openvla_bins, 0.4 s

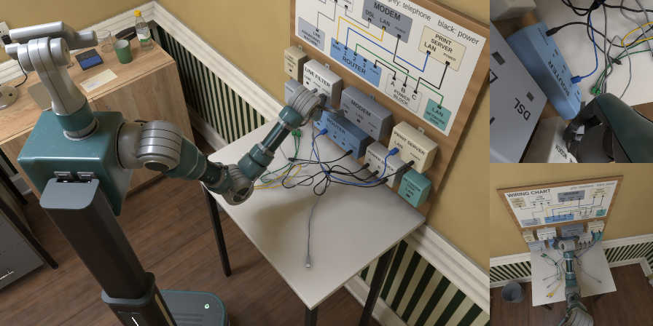R 258 -212 1452, 44 -61 66, -7 71 70, 0, tips 9 43 122, 16 60 127, 7 45 63, -10 43 56, -22 42 51. Base. Camera 1248, -8 -64 -76

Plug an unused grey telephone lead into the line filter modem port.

122 135 129 128 128 128 0 128 128 128 128 128 128 128 128 128 128 128 128 128 128 128 128 128 128
